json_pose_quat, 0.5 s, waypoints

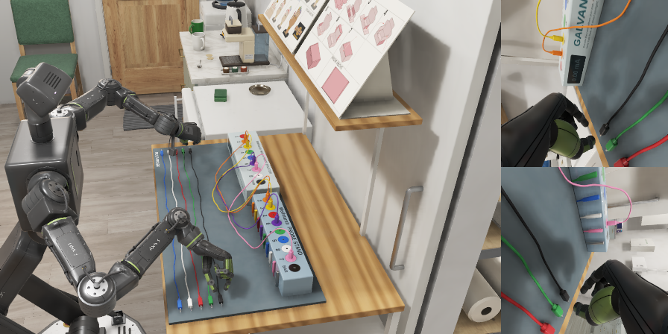R 492 -409 58, 0 -67 -74, 100 0 0, 8, tips 15 31 125, 16 63 125, 6 44 74, -10 40 66, -21 39 60. L 495 407 57, -1 66 -75, -100 -1 1, 8, tips 15 -30 125, 15 -63 126, 7 -44 74, -10 -41 66, -21 -39 59. Base. Camera 342 -1471 1148, 18 82 -54, 98 -20 2
{"right": {"position": [0.492, -0.409, 0.058], "rotation": [0.254, 0.658, 0.661, -0.255], "gripper": 0.008, "thumb": [0.015, 0.031, 0.125], "index": [0.016, 0.063, 0.125], "middle": [0.006, 0.044, 0.074], "ring": [-0.010, 0.040, 0.066], "little": [-0.021, 0.039, 0.060]}, "left": {"position": [0.495, 0.407, 0.057], "rotation": [0.247, -0.664, 0.658, 0.255], "gripper": 0.008, "thumb": [0.015, -0.030, 0.125], "index": [0.015, -0.063, 0.126], "middle": [0.007, -0.044, 0.074], "ring": [-0.010, -0.041, 0.066], "little": [-0.021, -0.039, 0.059]}, "base": [0.000, 0.000, 0.000]}

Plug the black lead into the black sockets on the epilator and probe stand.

{"right": {"position": [0.498, -0.409, 0.020], "rotation": [0.329, 0.619, 0.636, -0.324], "index": [0.015, 0.063, 0.125], "ring": [-0.010, 0.040, 0.065]}, "left": {"position": [0.501, 0.407, 0.019], "rotation": [0.323, -0.624, 0.632, 0.327], "gripper": 0.007, "thumb": [0.015, -0.031, 0.125], "index": [0.015, -0.063, 0.125], "middle": [0.006, -0.044, 0.074]}}
